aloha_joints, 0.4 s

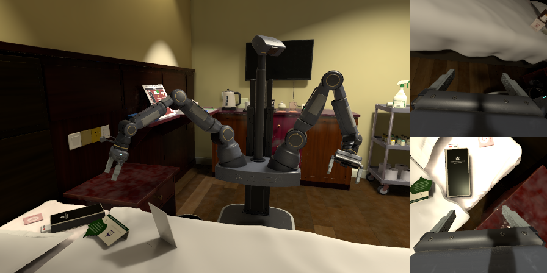R joints 44 36 8 65 -28 45 13, 521 -633 150, 31 -27 -91, -66 -75 1, 110. L joints 83 6 -1 132 58 58 45, 248 400 132, 72 -29 -63, -16 -95 26, 110. Torso joints 268. Base. Camera 1476 68 559, -95 -25 -21, -25 97 -1
[1.442, 0.105, -0.025, 2.303, 1.011, 1.018, 0.785, 1.00, 0.764, 0.622, 0.146, 1.139, -0.494, 0.777, 0.232, 1.00, 0.268, 0.000, 0.000, 0.000]

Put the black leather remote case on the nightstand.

[1.439, 0.106, -0.023, 2.303, 1.014, 1.013, 0.787, 1.00, 0.762, 0.626, 0.145, 1.134, -0.495, 0.779, 0.233, 1.00, 0.268, 0.030, 0.002, -0.007]
